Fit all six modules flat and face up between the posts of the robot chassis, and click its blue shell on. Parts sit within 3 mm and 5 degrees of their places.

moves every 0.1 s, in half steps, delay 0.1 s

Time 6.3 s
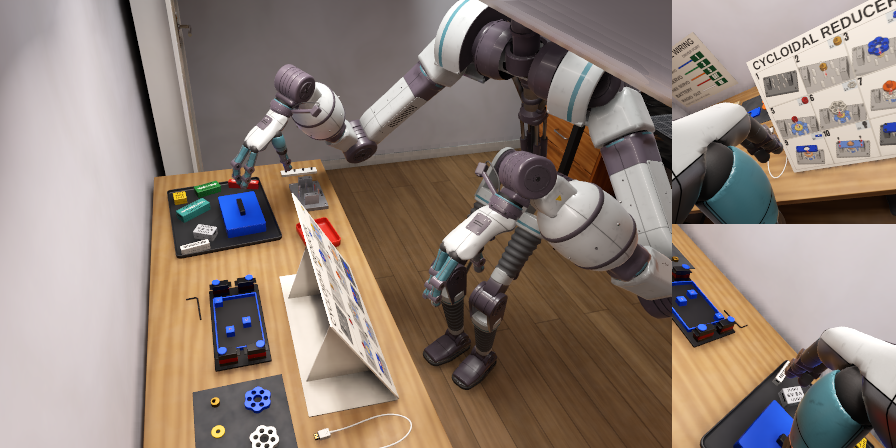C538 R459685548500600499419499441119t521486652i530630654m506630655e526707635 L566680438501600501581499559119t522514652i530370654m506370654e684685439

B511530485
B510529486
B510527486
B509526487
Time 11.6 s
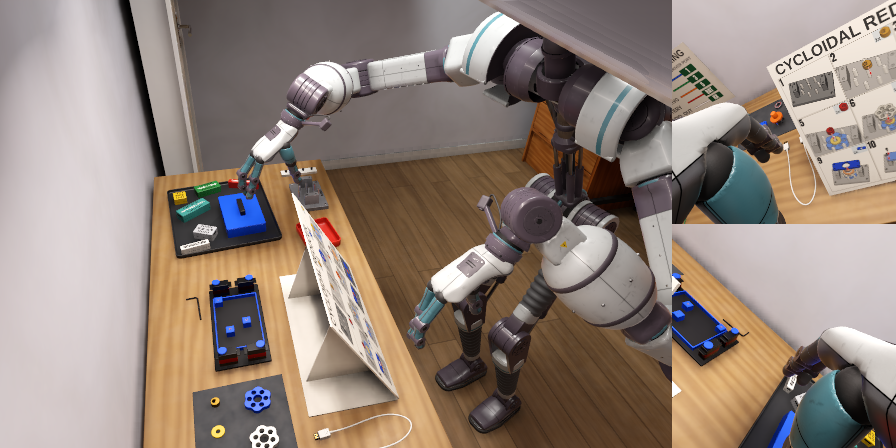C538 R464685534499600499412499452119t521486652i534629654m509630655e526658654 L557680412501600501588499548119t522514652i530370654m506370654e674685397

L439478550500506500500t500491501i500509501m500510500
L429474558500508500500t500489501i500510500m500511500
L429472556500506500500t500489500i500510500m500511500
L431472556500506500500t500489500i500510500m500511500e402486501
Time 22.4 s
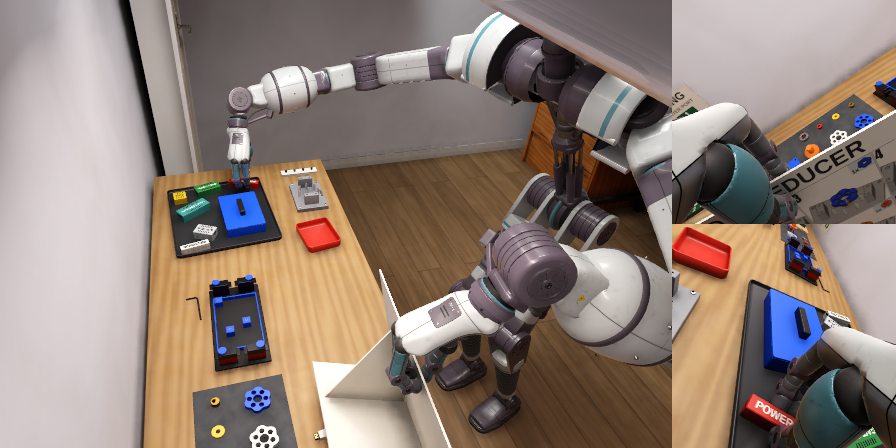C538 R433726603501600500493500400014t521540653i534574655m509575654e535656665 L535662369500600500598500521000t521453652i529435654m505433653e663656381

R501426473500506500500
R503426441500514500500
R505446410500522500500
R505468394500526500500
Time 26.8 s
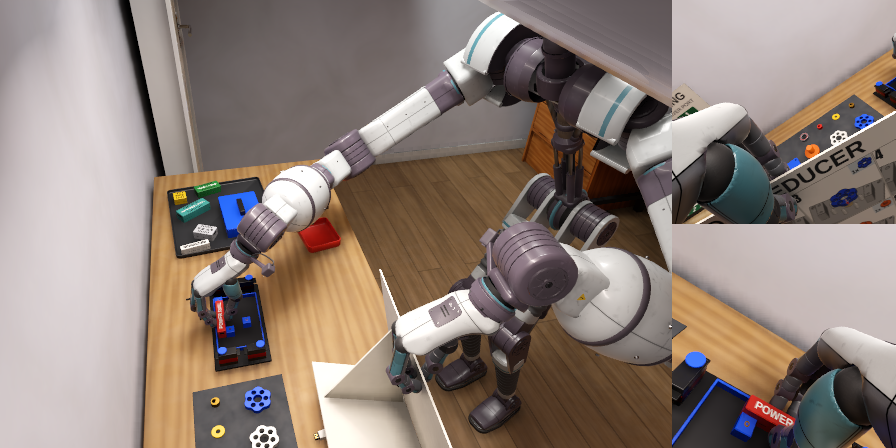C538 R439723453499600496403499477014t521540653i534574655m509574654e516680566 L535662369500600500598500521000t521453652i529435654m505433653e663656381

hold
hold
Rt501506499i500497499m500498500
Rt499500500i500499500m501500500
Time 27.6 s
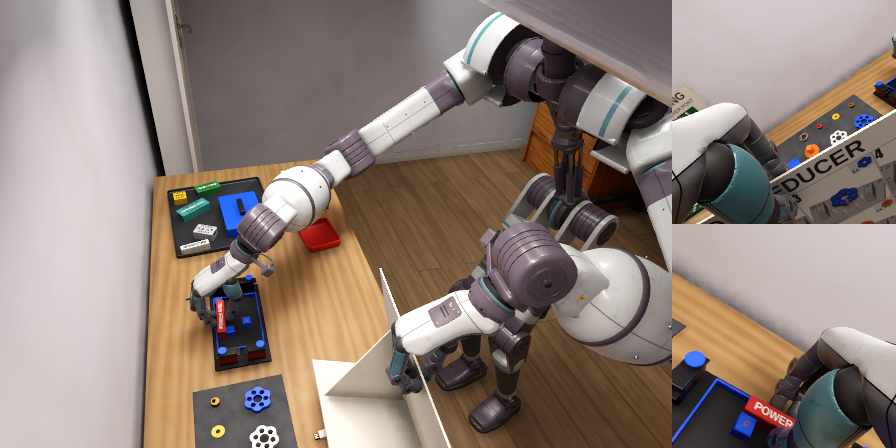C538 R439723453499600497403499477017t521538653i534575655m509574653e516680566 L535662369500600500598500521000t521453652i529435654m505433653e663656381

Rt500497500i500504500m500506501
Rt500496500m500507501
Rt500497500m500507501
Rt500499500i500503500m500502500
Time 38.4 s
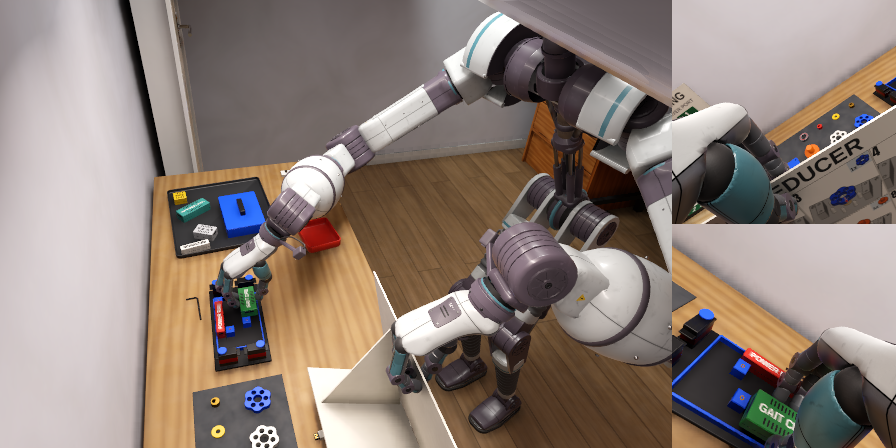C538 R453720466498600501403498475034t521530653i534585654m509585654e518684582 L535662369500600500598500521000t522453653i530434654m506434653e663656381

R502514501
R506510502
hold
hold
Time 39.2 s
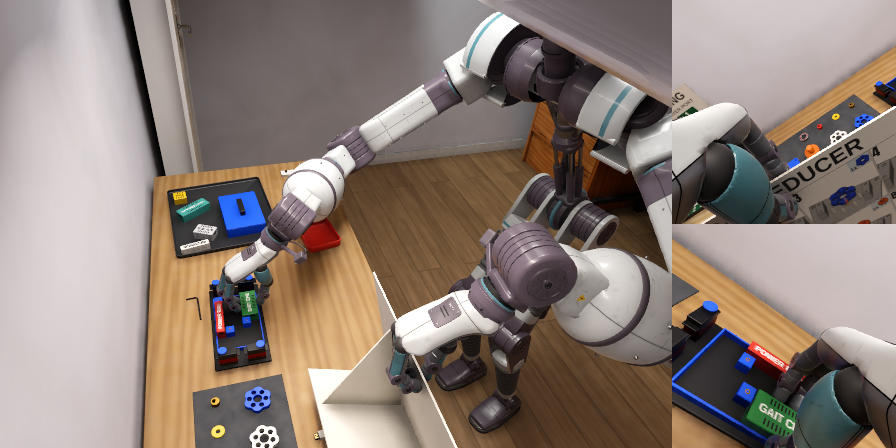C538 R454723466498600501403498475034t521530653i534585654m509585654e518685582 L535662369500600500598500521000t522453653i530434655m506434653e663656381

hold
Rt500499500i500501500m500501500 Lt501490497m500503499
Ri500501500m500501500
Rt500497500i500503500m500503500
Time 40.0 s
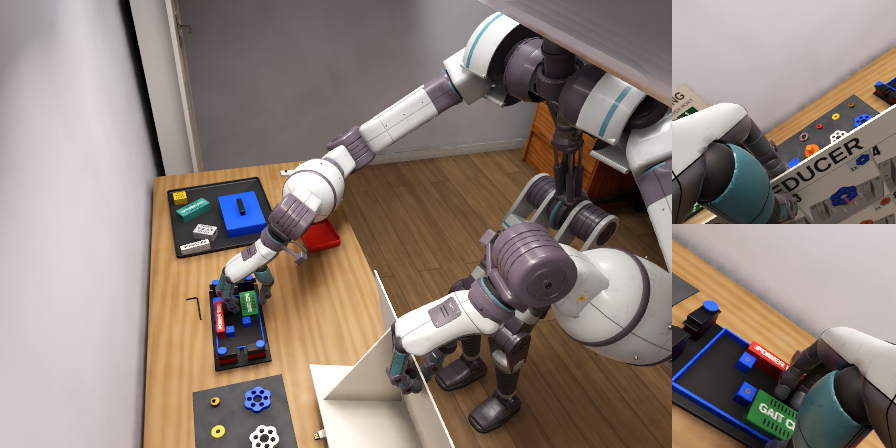C538 R454723466498600501403498475045t521525653i534590654m509590655e518685582 L535662369500600500598500521000t522453653i530434655m506433654e663656381

R497464505t500495500i500506500m500506500
R488444522499506498500t500493500i500507500m500507500
R473440549499514496500
R457450576499522496500e483478539
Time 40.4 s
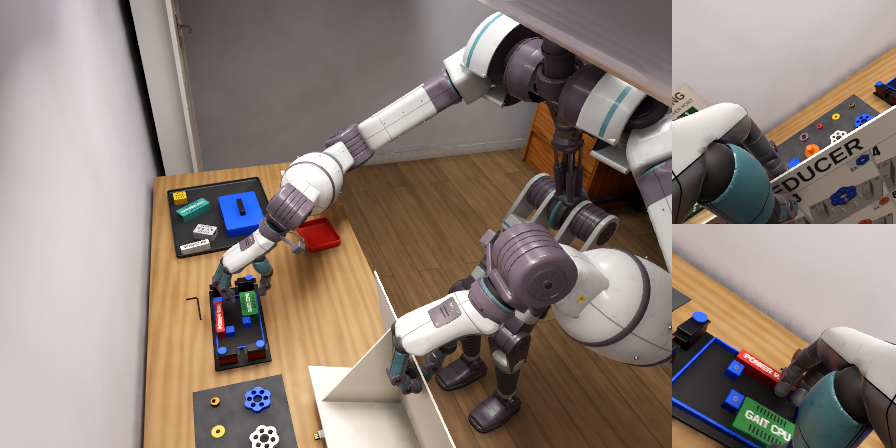C538 R452716468499600500403499478056t521520653i534596655m509597655e517684583 L535662369500600501598500521000t522453653i530434655m506434654e663656381

R449466590501526498500e487480548
R445482599501528498500e493486552
R447490600501528498500e497490549
R447494600500530500500e498492547
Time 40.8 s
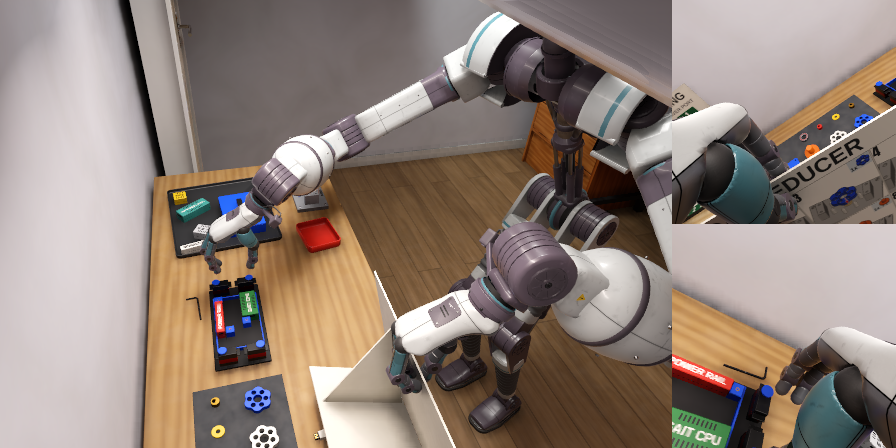C538 R442710487500600499400500496059t521518653i534598654m509598655e515680592 L535662369500600500598500521000t522453653i530434655m506434654e663656381

R445496599502530501500e498492545
R444498601502528501500e499490543
R444500601502528501500e499488541
R444498601502528501500
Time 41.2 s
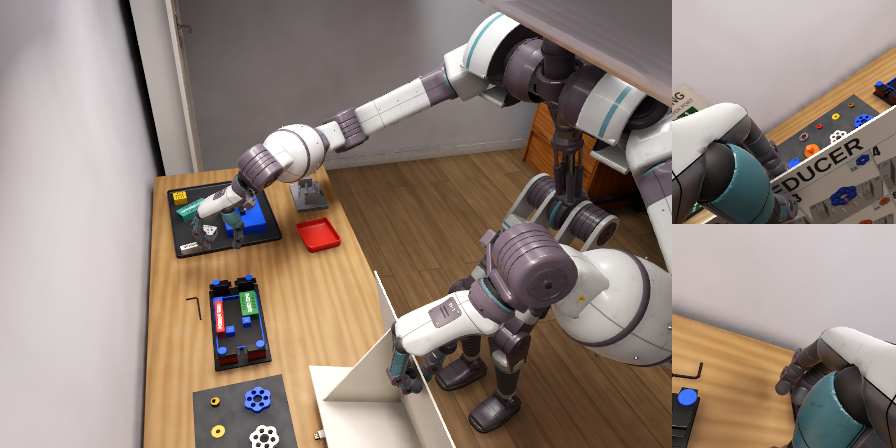C538 R431709507501600500401501516059t521518653i534598654m509598655e514678602 L535662369500600501598500521000t522453653i530434655m506434654e663656381

R447500600500530500500
R444500601500530500500
R445500599502528501500e498484531
R444500601501528502500e496482530
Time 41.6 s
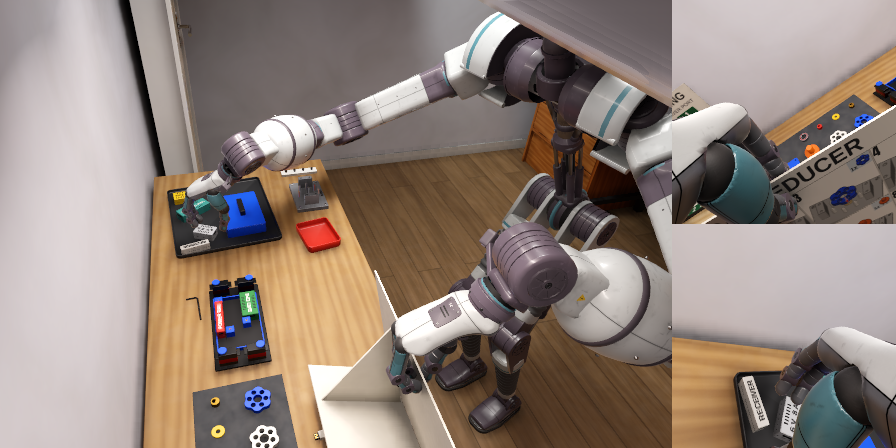C538 R420710527501600499407501536059t521518653i534598654m509598655e515677609 L535662369500600500598500521000t522453653i530434654m506434654e663656381

R444500601501530502500e495482526
R446504602502530501500
R445506599502528501500
R448516594502526501500
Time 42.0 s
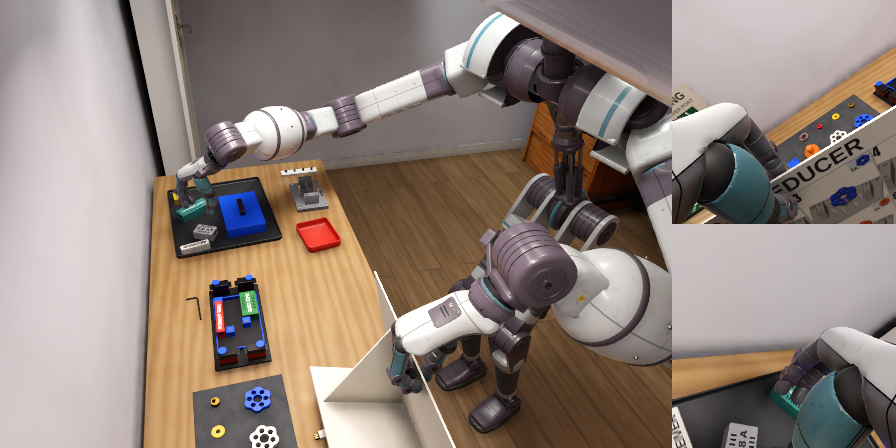C538 R410710545501600499414501552059t521518653i534598654m509598655e514673614 L535662369500600500598500521000t522453653i530434655m506434654e663656381

R452526589501526502500
R463534571501520502500
R478540544501512502500e501500502
R491536518
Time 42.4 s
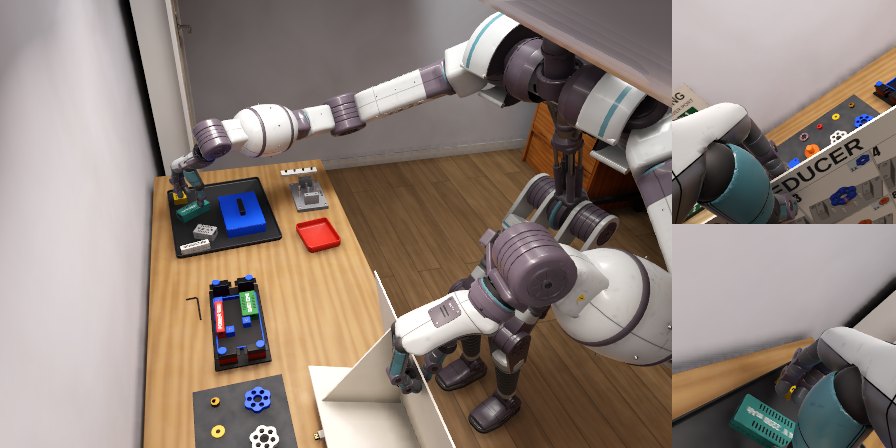C538 R399716564501600500425501566060t521518653i534598654m509598655e513672615 L535662369500600500598500521000t522453653i530434655m506434654e663656381

R497518503499502502500
hold
hold
hold
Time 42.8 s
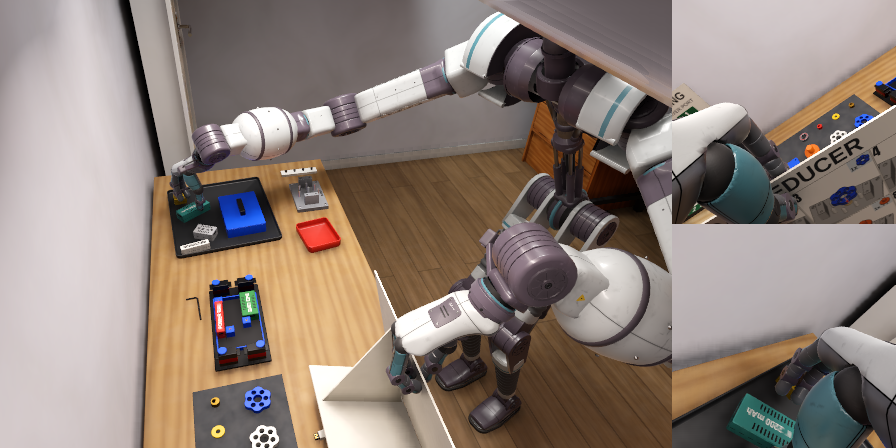C538 R399719564500600499426500568060t521518653i534598654m509598655e514672615 L535662369500600500598500521000t522453653i530434655m506434654e663656381

R501512502t500503500i500498500m500498499
R501524502t500507500i500495500m500494499
R502530501t500510500i500491500m500491500
R500524500t500511500i500490500m500489500
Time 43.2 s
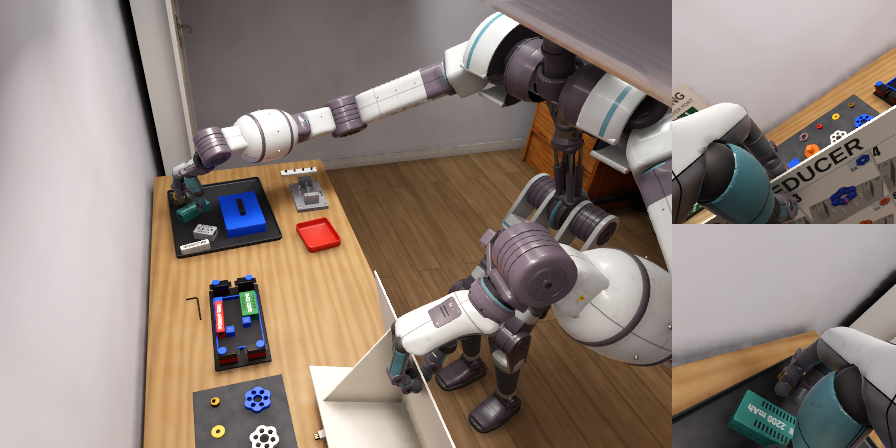C538 R399722565500600499426500568052t521522653i534595655m509595654e514673615 L535662369500600500598500521000t522453653i530434655m506434654e663656381

R500512500t500510500i500489500m500489500
R500504500t500499500i499499500m499500500
Rt501502499i499499499m499500499
Rt501507498i499498499m499498499
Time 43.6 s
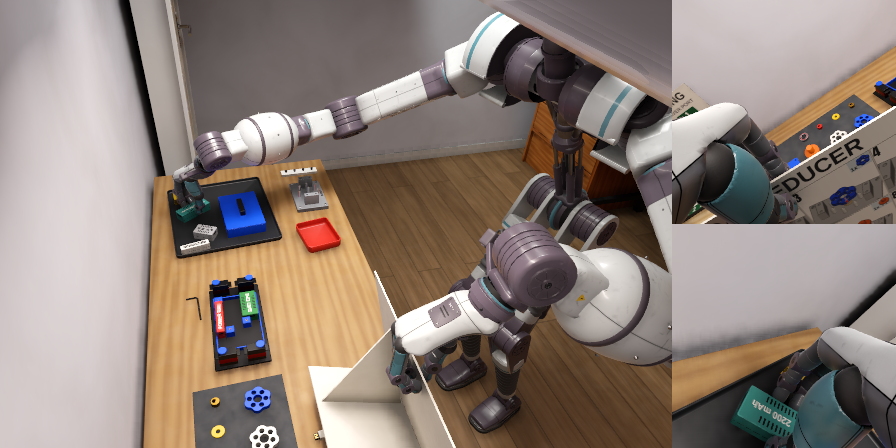C538 R399725565500600499426500568038t521529653i534586655m509587654e515674614 L535662369500600500598500521000t522453653i530434655m506434654e663656381

Rt501512498i500494499m500494499
hold
Rt501509499
R500484500t501509498i499494499m500495498
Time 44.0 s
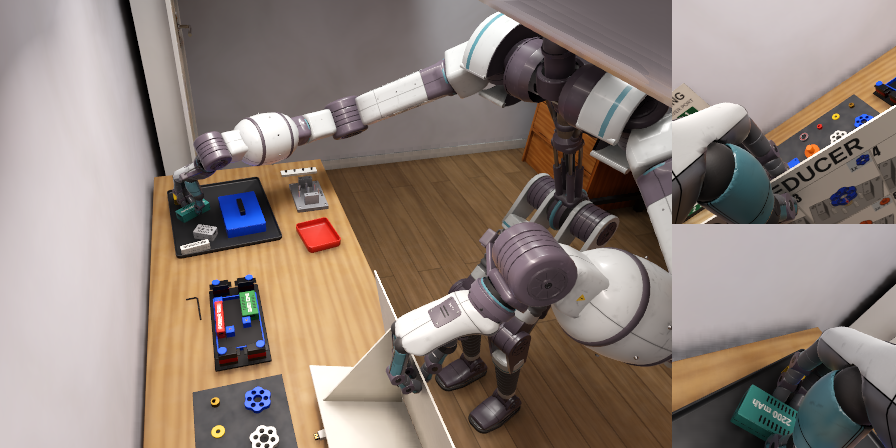C538 R399725565500600500426500568034t521531653i534586654m509586654e515674614 L535662369500600500598500521000t522453653i530434655m506434654e663656381

R500460500
R506436485500496500500t501510498i499494499m500494498
R517428459500488500500
R531440430501480498500e493488496
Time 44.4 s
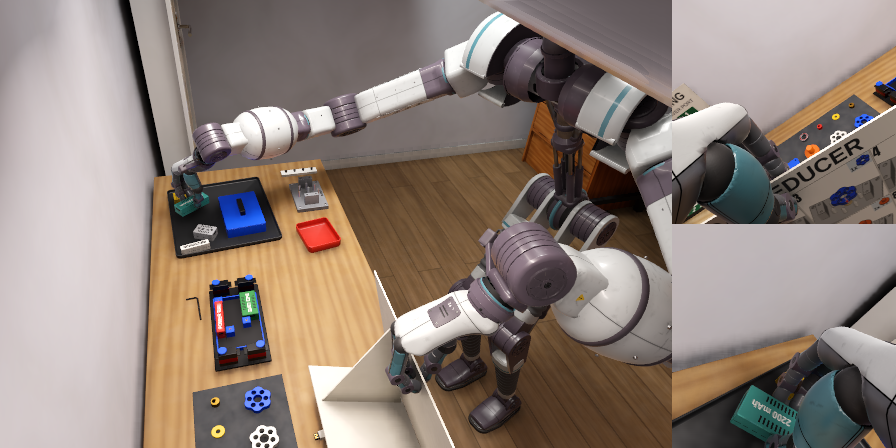C538 R399716563500600499425500566034t522531653i533585654m509585654e514673615 L535662369500600500598500521000t522453653i530434655m506434654e663656381

R541460409501476498500e495496488
R546478398501474498500e497504481
R545488394500472500500e498512475
R545494394500470500500e499512471
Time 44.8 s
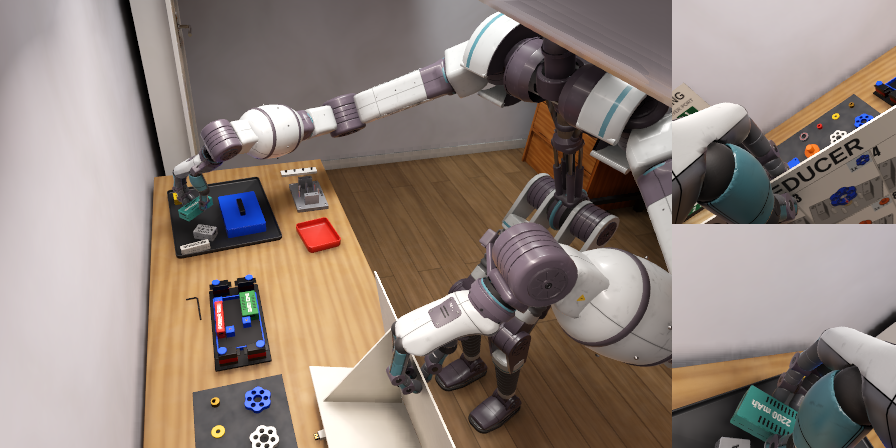C538 R407709547500600500416500555034t522531653i533585654m509585654e513672613 L535662369500600500598500521000t522453653i530434655m506434654e663656381

R547498394498470499500e500512467
R547498394499472498500e499510465
R548502395499472498500e498512460
R547502394498472499500e498512460
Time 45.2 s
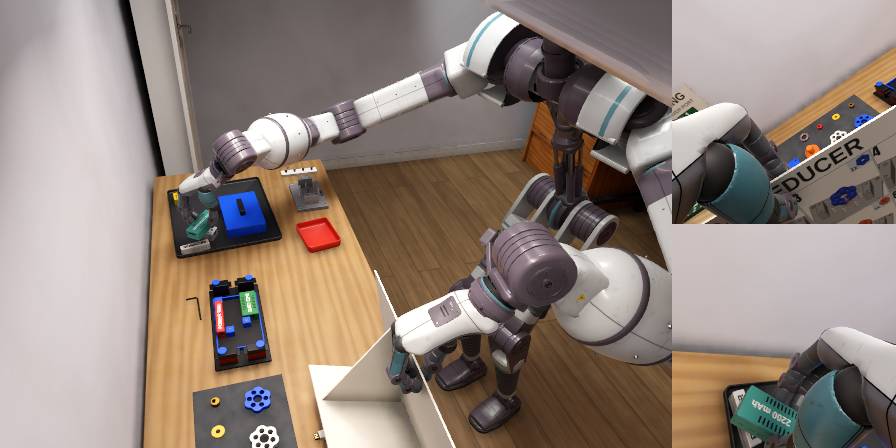C538 R416708526500600500407500537034t522531653i533585654m509585654e513674607 L535662369500600500598500521000t522453653i530434655m506434654e663656381

R547498394498472499500e499508458
R547498394500472500500e500506454
R547498394500472500500e499506450
R547500394498472499500e499506450 Lt500490497
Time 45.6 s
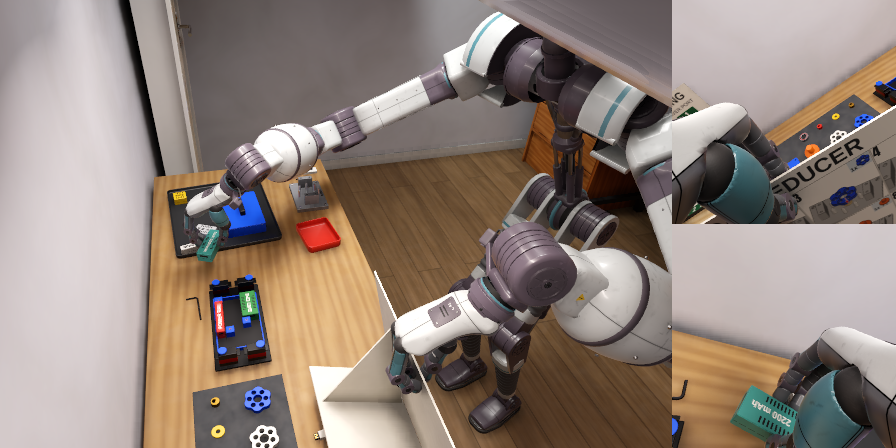C538 R427708502500600501401500515034t522531653i533585654m509585654e513676598 L535662369500600500598500521000t522453653i530434655m506434654e663656381

R546500396498472499500e501506451
R547502394498470499500e502504447
R546504396498470499500e502502445
R546512398498472499500e504504445
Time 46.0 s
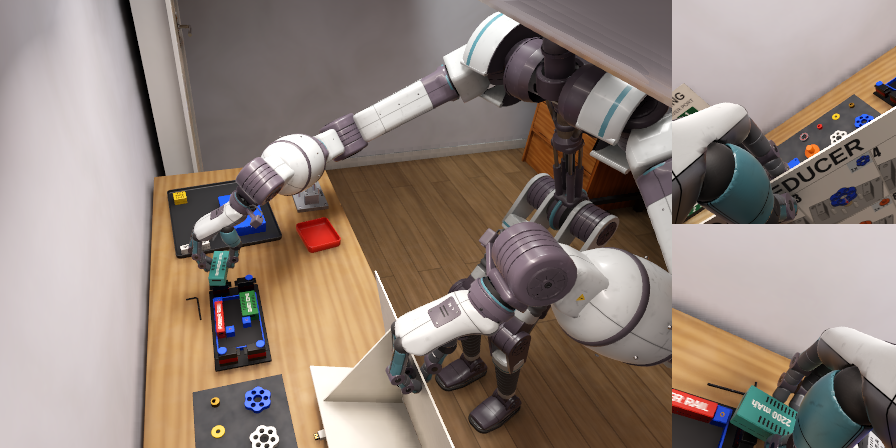C538 R436708481500600500400500495034t522531653i533585654m509585654e513677587 L535662369500600500598500521000t521453653i530434655m506433654e663656381

R542516404498474499500e506506446
R535526422498480499500e508508455
R523534452498488499500
R512530478500494500500
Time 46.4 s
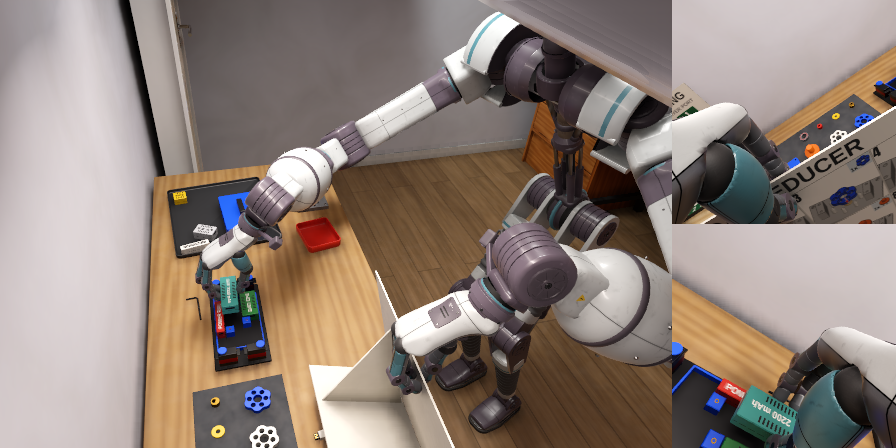C538 R444713463500600500402500479034t522531653i533585654m509585654e514678576 L535662369500600500598500521000t521453653i530434655m506433654e663656381

R503516495
hold
hold
R500498500498500499500
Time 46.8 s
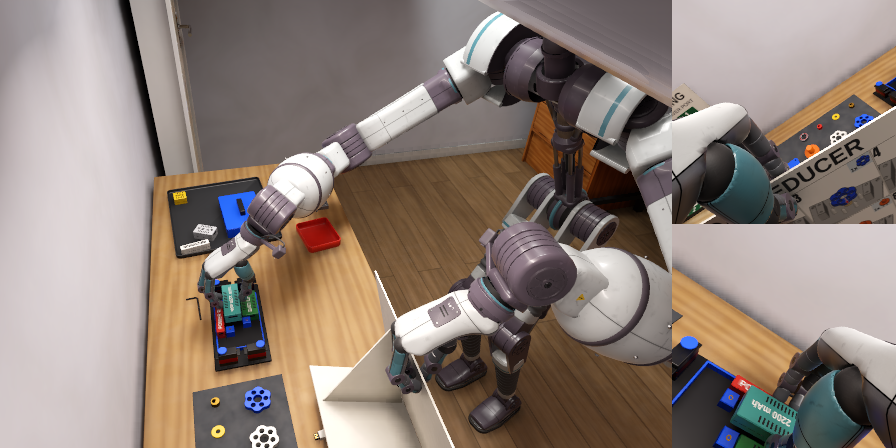C538 R445716461500600501403500477034t522531653i533585654m509585654e515679574 L535662369500600500598500521000t521453653i530434655m506433654e663656381

hold
hold
R500500500498500501500
R500502500497498503500
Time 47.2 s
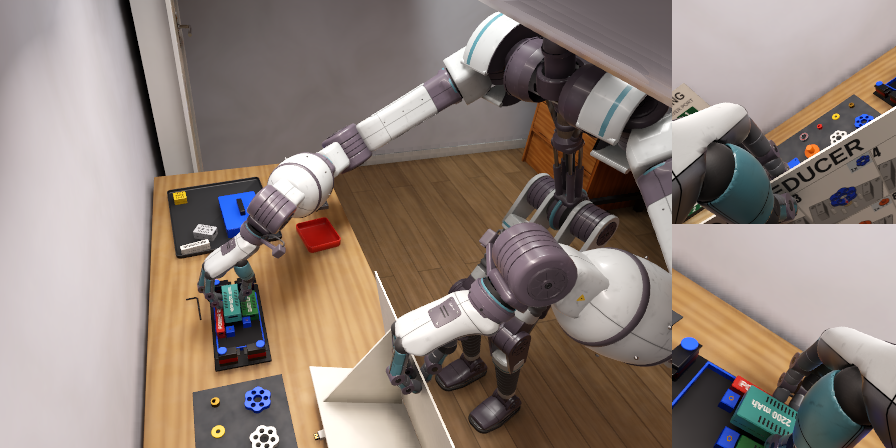C538 R445716461501600500403501477034t522531653i533585654m509585654e515679574 L535662369500600500598500521000t521453653i530434655m506433654e663656381

R499512502
R499520502
R500520500
hold
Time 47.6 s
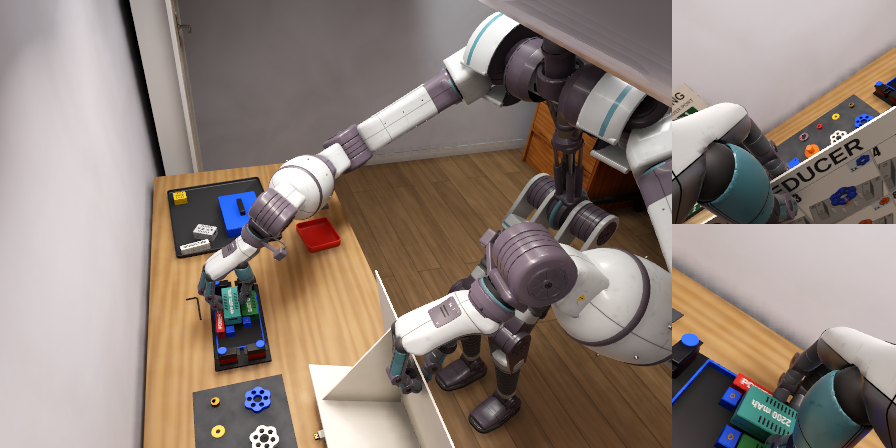C538 R444719461499600499403499476034t522531653i533585654m509585654e516681576 L535662369500600500598500521000t521453653i530434655m506433654e663656381

hold
hold
hold
hold
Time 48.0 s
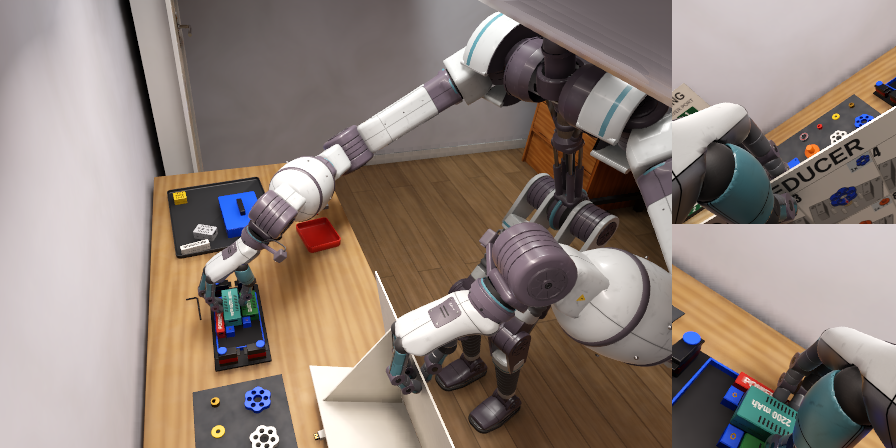C538 R444719461499600499403499476034t522531653i533585654m509585654e516681575 L535662369500600500598500521000t521453653i530434655m506433654e663656381

R500500500t500505499i500497499m500498499
Rt501500500i500499500m500499500
Rt500499500i500501500m500501500
R502500501
Rt500499500i500501500m500501500
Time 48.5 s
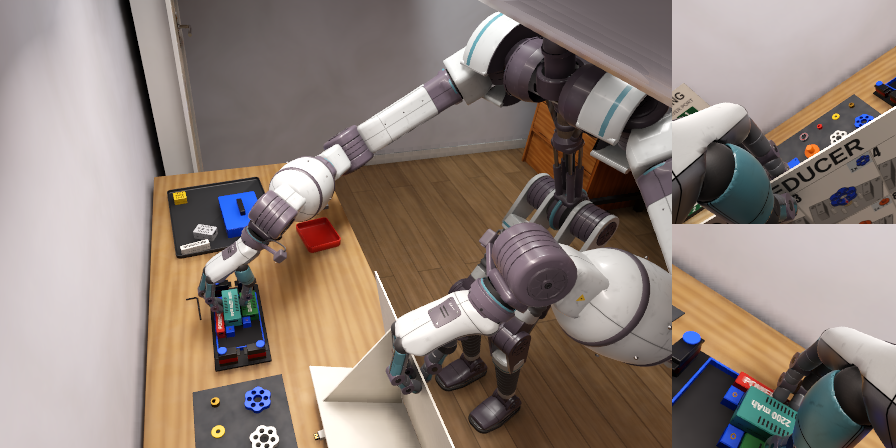C538 R444719461499600499403499476036t522529653i534586655m509586654e516681575 L535662369500600500598500521000t521453653i530434655m506433654e663656381

Rt500498500i500503500m500503500
Rt500496500i500505500m500505500
hold
Rt500497500i500503500
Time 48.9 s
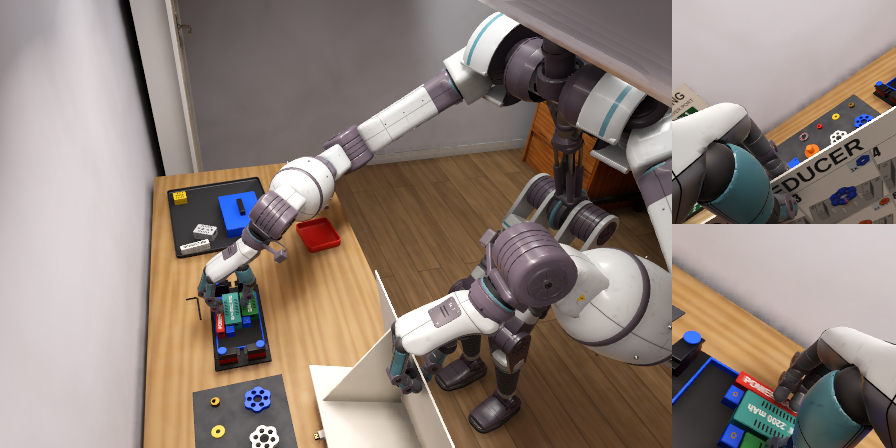C538 R444719461499600499403499476041t522527653i534588655m509589654e516681575 L535662369500600500598500521000t521453653i530434655m506433654e663656381

hold
hold
hold
R500498500
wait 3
R496476507500504500500t500502500i500498500m500499500
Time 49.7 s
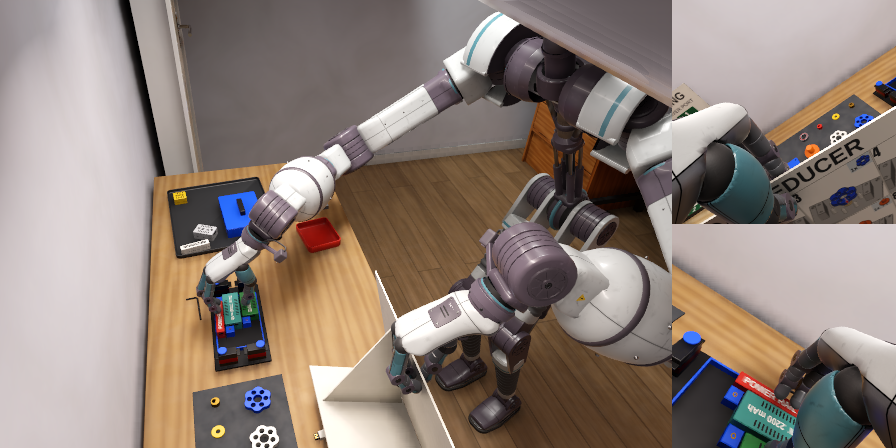C538 R444719461499600499403499476046t522525653i534591655m509591654e516681575 L535662369500600500598500521000t521453653i530434655m506433654e663656381

R490456516501510498500t500501500i500499500m500501500
R477450533501524498500t500505500i500498500m500499500
R470468550502534499500t500501500e489484503
R463480561502540499500m500500501e490488506
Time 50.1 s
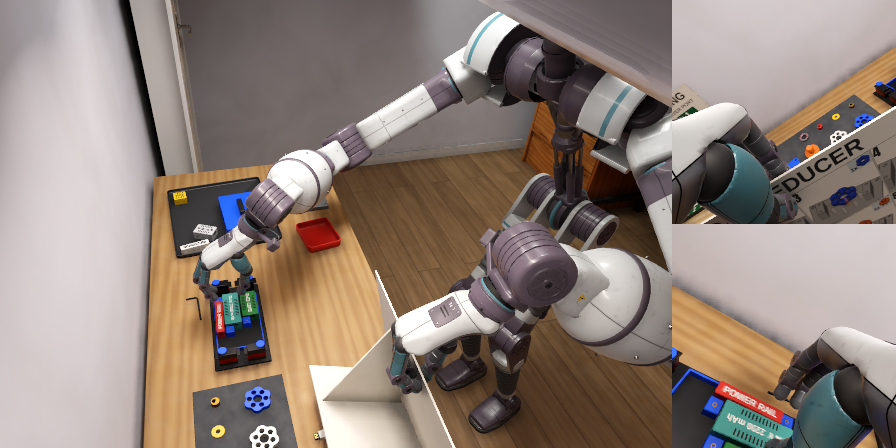C538 R442712465500600498401500487043t522527653i534590655m509591654e515679575 L535662369500600500598500521000t521453653i530434655m506433654e663656381

R460488564502542501500t500504500i500497500m500498500e493490504
R460494564502542501500t500500501i500499500m500499500e496494501
R460494564504542501500t500501500e496492501
R460496564502540499500t500498500m500499500
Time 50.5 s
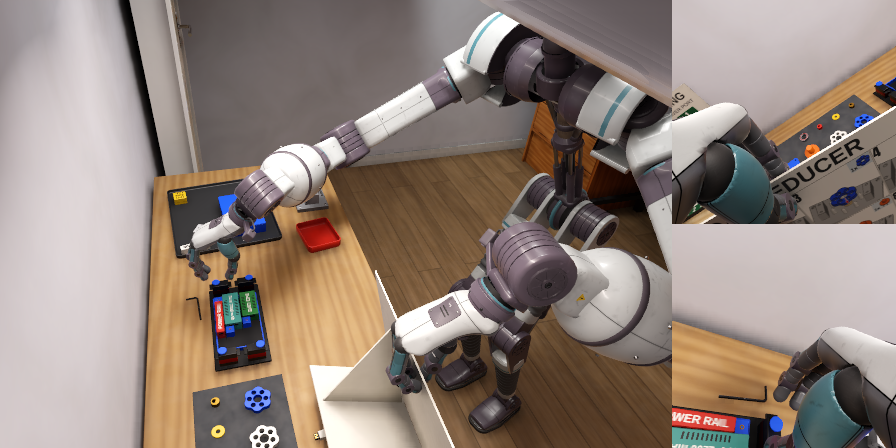C538 R435710476500600499401500512039t522530653i534588655m509590654e513677577 L535662369500600500598500521000t521453653i530434655m506433654e663656381

R460498564502542501500
R462500564502542501500
R463500563502542501500
R463502563502540501500
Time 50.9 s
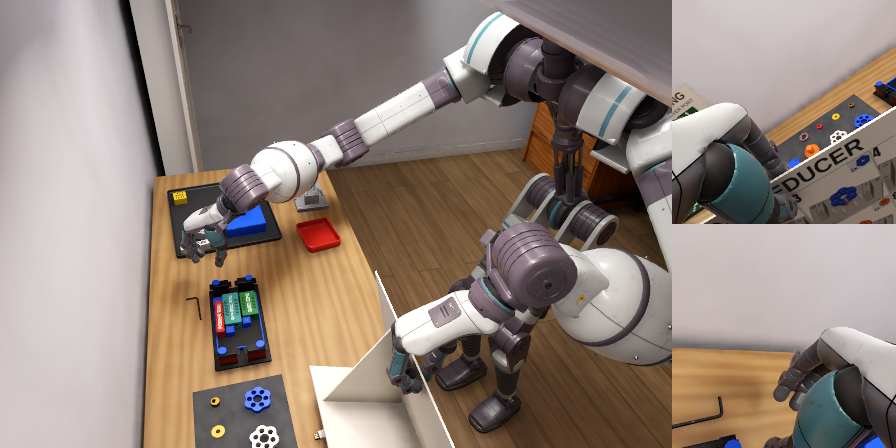C538 R427709489500600499408501540040t522528653i534588655m509589654e513677577 L535662369500600500598500521000t521453653i530434655m506433654e663656381

R461502562502540501500e492484492
R460504564504542501500e490482491
R460502564502542501500e489480487
R463508563502542501500
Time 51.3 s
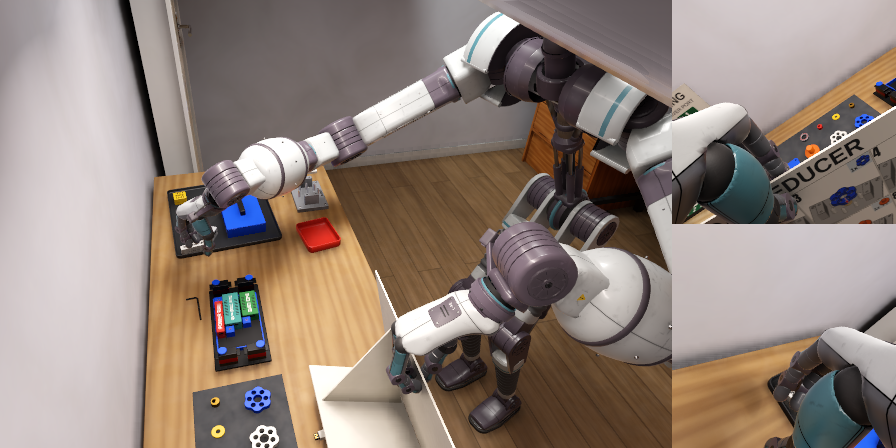C538 R418710503500600499426501567040t522528653i534588655m509589654e511674575 L535662369500600500598500521000t521453653i530434655m506433654e663656381

R461510562502540501500
R463520561502540501500
R466530559502538501500
R474540543502528501500
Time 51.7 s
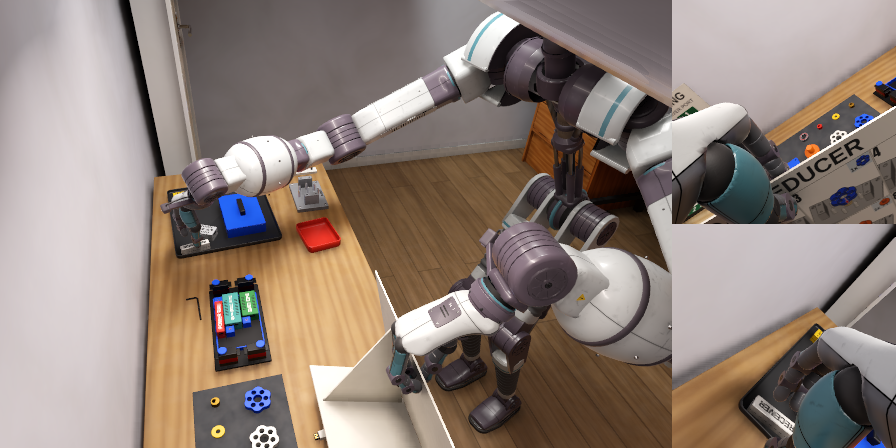C538 R411713515501600499447501585040t522528653i534588655m509589654e510671572 L535662369500600500598500521000t521453653i530434655m506433654e663656381

R485542527501518502500
R494528509
hold
R500498500
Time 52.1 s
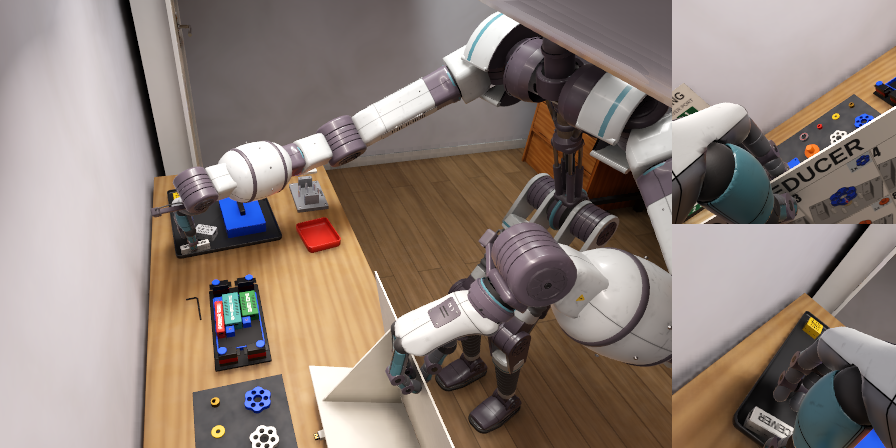C538 R407720520500600499457501590041t522528653i534588655m509589654e510670568 L535662369500600500598500521000t521453653i530434655m506433654e663656381

hold
hold
R500512500t500503500i500497500m500497500
R501522502t500507500i500493500m500494500
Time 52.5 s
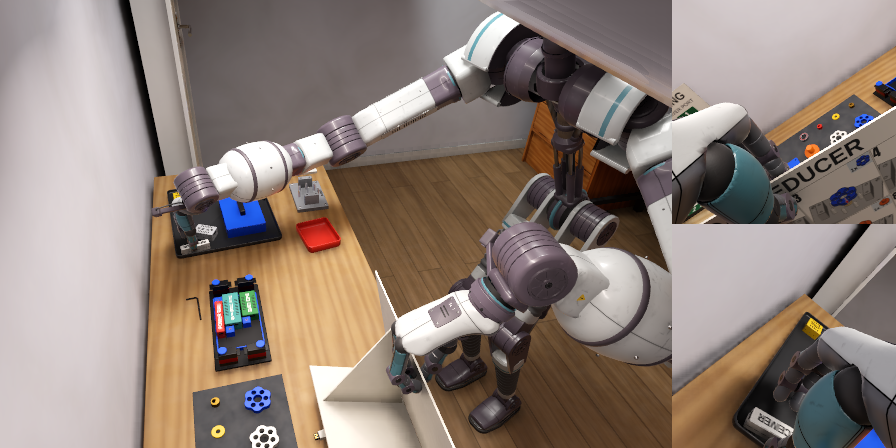C538 R408720520500600500457500590041t522528653i534588655m509589654e510670568 L535662369500600500598500521000t521453653i530434655m506433654e663656381

R501528502t500510500i500490500m500491500
R499522502t500511500i500489500m500489500
R500514500t500510500i500489500m500489500
Rt500508500i500495500m500495500
